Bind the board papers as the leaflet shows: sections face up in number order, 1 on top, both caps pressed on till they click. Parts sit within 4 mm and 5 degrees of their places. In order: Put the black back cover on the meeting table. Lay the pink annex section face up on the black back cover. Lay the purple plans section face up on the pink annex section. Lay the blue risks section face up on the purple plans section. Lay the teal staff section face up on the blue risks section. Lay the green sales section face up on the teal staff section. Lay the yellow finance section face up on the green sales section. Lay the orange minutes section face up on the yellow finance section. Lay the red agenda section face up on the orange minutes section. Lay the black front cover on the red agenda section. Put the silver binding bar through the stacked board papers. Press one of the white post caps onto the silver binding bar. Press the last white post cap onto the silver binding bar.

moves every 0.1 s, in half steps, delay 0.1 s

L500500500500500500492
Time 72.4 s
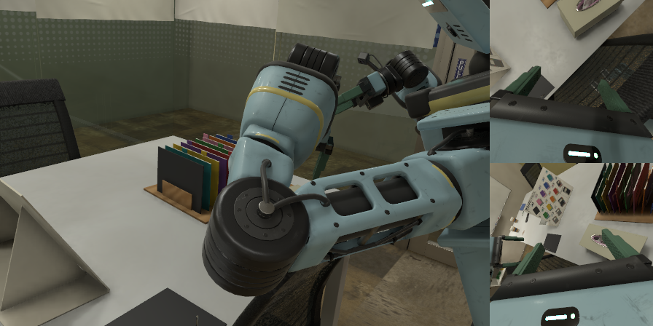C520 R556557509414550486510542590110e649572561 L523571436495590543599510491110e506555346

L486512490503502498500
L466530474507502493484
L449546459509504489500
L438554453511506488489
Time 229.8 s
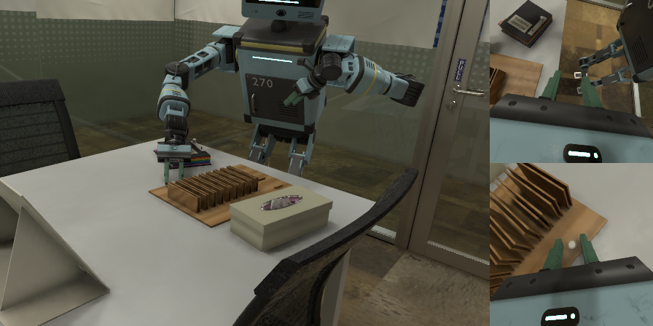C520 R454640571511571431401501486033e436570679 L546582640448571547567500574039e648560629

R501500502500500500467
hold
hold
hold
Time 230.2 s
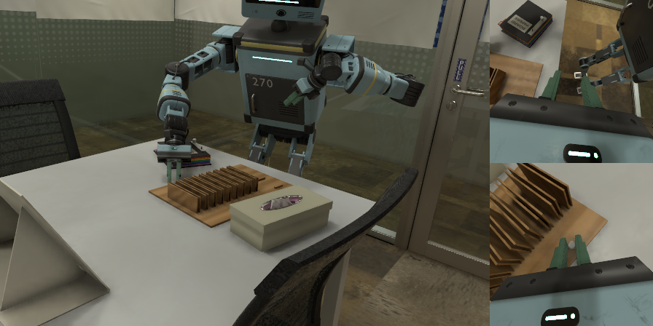C520 R454640571511571431401501486016e436570679 L546582640448571547567500574039e648560629

hold
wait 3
R502472511
R506446527500496500500
R513442556500490500500
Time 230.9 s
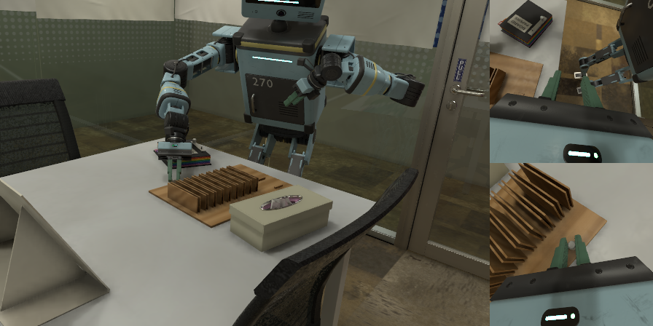C520 R454636572511571430401501486015e434568680 L546582640448571548567500574039e648560629

R522456581502486499500
R526464593502484499500
R526468598502484499500e439472567
R526472598500484500500e448474566
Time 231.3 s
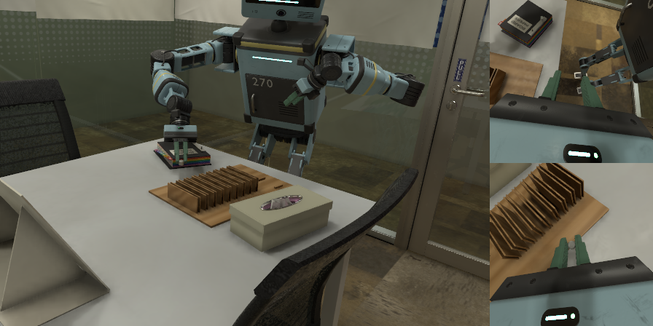C520 R458626590518571432403501476015e420561692 L546582640448571548567500574039e648560630

R527476599502484499500
R527480599502482499500
R527484599502482499500
R527490602502482499500e469488569
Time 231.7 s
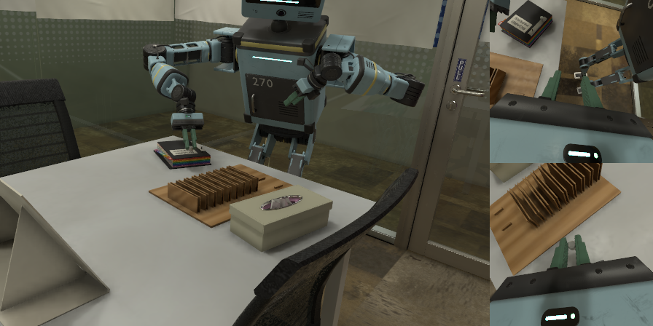C520 R464621612526571435407501464015e409557707 L546582640448571548567500574039e649560630

R527494602502482499500e473488568
R528498601500482500500e478494568
R526506598502484499500e483500564
R519520572502488499500e489508545
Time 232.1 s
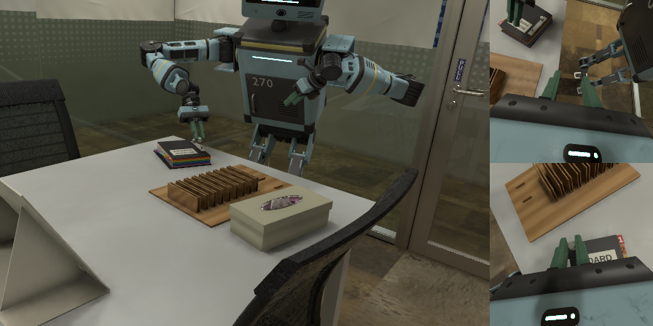C520 R469619634534571438412501453015e403555722 L546582640448571548567500574039e649560630

R510532541500492500500e497514524
R505528518
R503514508
hold
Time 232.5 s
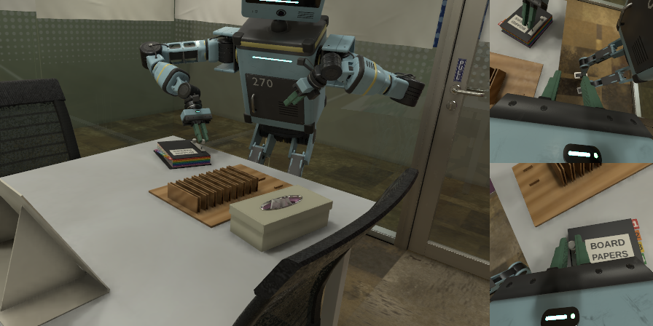C520 R471624643537571440414501448015e401557729 L546582640448571547567500574039e648560629

hold
hold
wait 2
R497504507500504500500
R492506513500510500500
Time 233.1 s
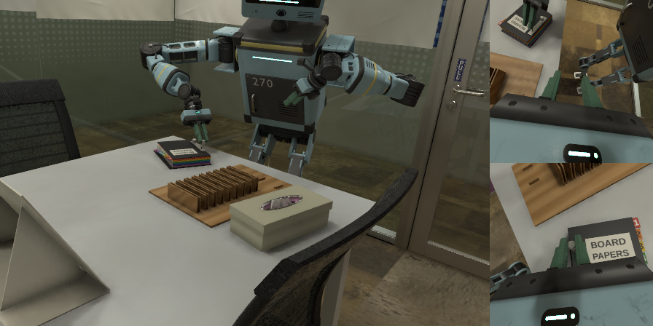C520 R471624643537571440414501449015e401558729 L546582640448571547567500574039e648560629

R492504510500510500500
R496502505
hold
hold
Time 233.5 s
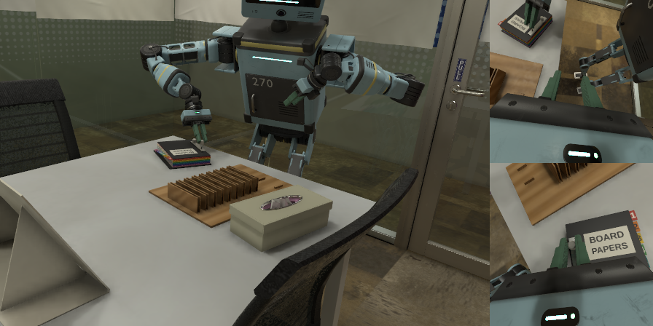C520 R470625645533571438412501453015e401559732 L546582640448571547567500574039e648560629

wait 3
R500502500
R501504502
R501506502
R500508500
R500510500
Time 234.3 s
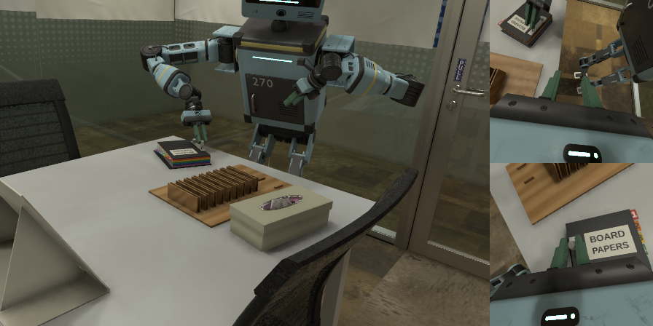C520 R470626645534571438412501453015e401560732 L546582640448571547567500574039e648560629

R500508500
R500508500
R500508500
R500506500
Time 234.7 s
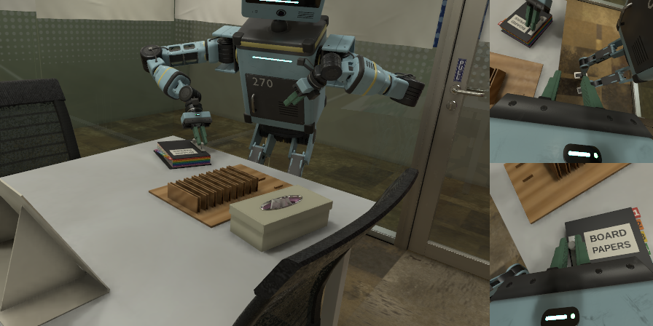C520 R470628645534571438412501453015e401561732 L546582640448571547567500574039e648560629

hold
hold
hold
R500504500
R500508500
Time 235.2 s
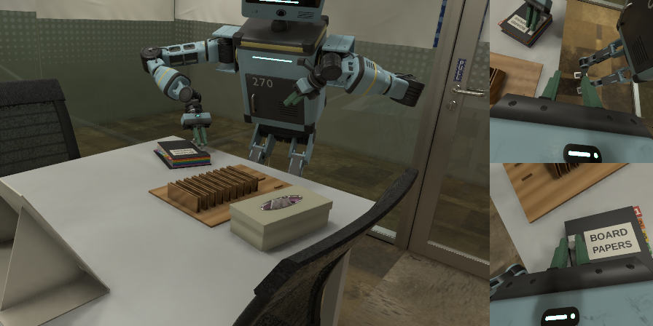C520 R470629645534571438412501453015e401562732 L546582640448571547567500574039e648560629

R500512500
R500512500
R500514500
R500516500
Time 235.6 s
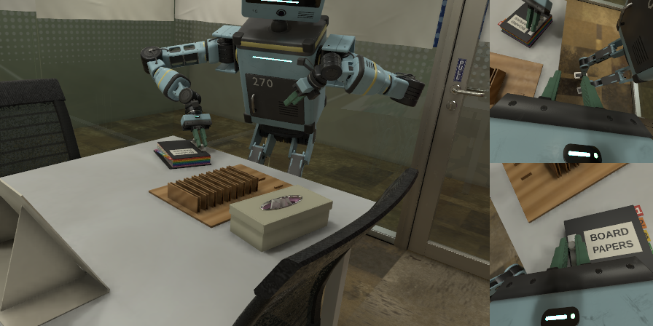C520 R470630645534571438412501453015e402563732 L546582641448571547567500574039e648560629

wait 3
R500504500
R500494500
R500492500502500499500
hold
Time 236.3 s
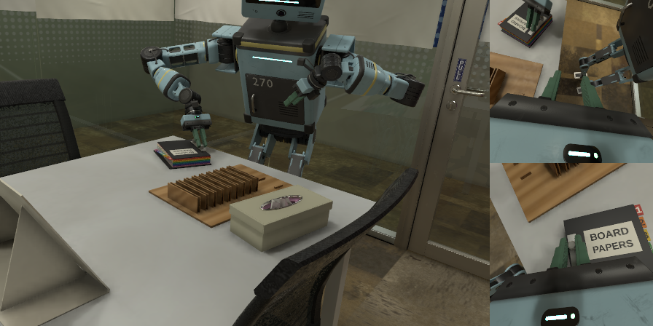C520 R470630645534571438412501453015e402562732 L546582640448571548567500574039e649560629

hold
hold
hold
R502500499
R502504499500500500519
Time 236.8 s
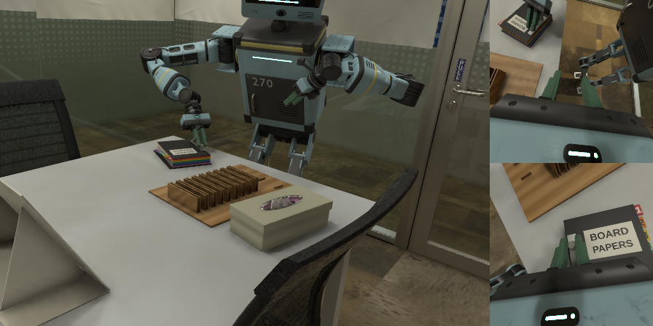C520 R470629645534571439412502453015e401562732 L546582640448571547567500574039e648560629

hold
hold
hold
hold
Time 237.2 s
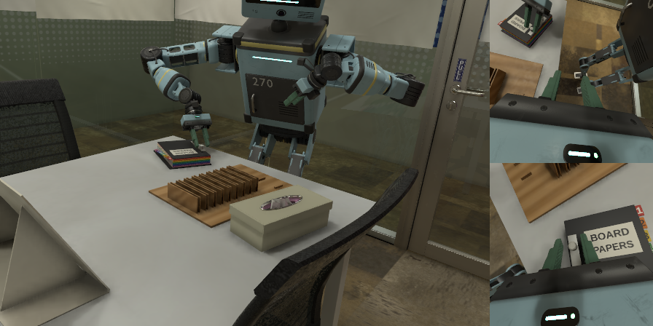C520 R470630645534571439412502453034e402562731 L546582640448571547567500574039e648560629

R499494503
R499482503500500500508
R498458504e494472509
R495438511500502500518e490462521
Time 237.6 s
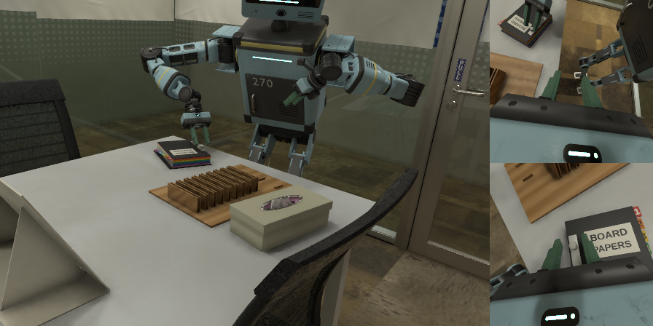C520 R470628645534571439412502453037e401562732 L546582640448571547567500574039e648560629

R487424528e490454543
R479418545500500500516e492452565
R475414550
R475418550501498497511
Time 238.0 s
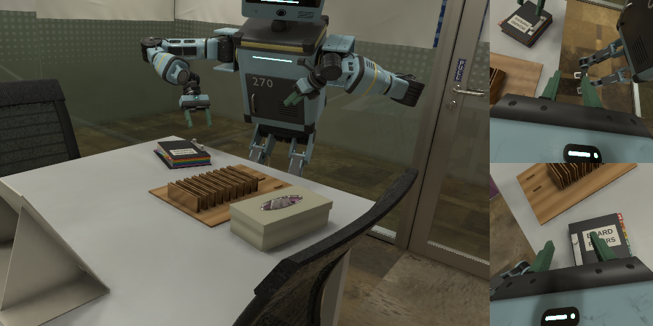C520 R466610652533571438411501454071e399552741 L546582640448571548567500574039e648560630

R480428542
R486444533
R493470519
hold
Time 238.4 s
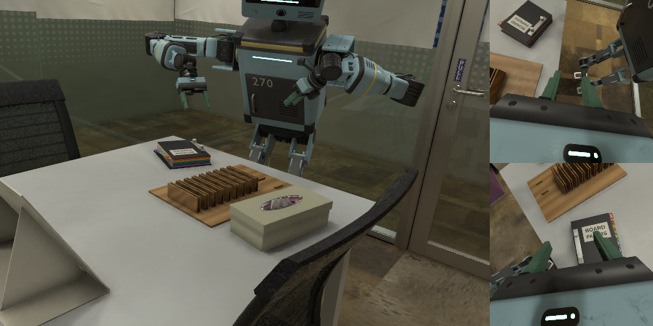C520 R462596661534571438411502454080e400547758 L546582640448571548567500574039e649560630

R499500498
hold
hold
hold
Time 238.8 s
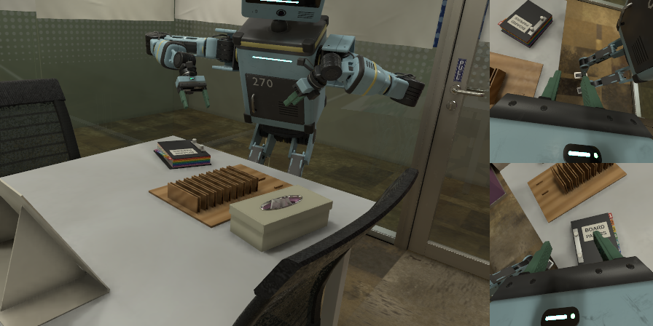C520 R462595661534571438412502453080e400547759 L546582640448571547567500574039e648560629

hold
hold
hold
hold
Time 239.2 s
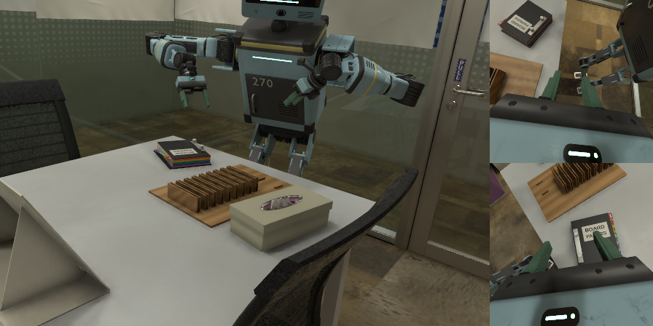C520 R462595661534571438412502453080e400547759 L546582640448571547567500574039e648560629

hold
hold
hold
hold
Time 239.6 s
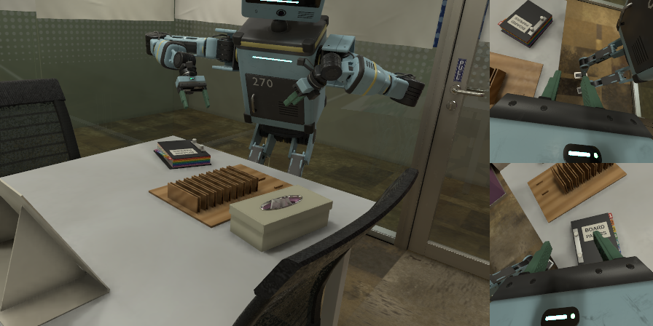C520 R462595661534571438412502453080e400547759 L546582640448571547567500574039e648560629

done
